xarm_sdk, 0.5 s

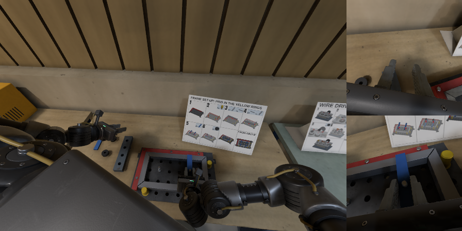R 376 95 94, 74 34 -58, 42 -91 0, 25. L 365 499 184, 79 -1 -62, 0 -100 0, 34. Base. Camera 120 40 727, 61 35 -72, 50 -87 0
right.set_servo_cartesian([376.4, 95.3, 93.8, -179.6, -54.5, 24.3])
right.set_gripper_position(189)
left.set_servo_cartesian([365.2, 499.4, 183.9, 179.8, -52.0, -0.1])
left.set_gripper_position(260)
base.move(0.0, 0.0, 0.0)

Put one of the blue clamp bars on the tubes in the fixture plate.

right.set_servo_cartesian([377.0, 94.7, 92.7, -179.6, -54.4, 24.2])
right.set_gripper_position(300)
left.set_servo_cartesian([365.2, 499.3, 184.0, 179.8, -51.9, -0.2])
base.move(-0.2, 0.0, 0.0)
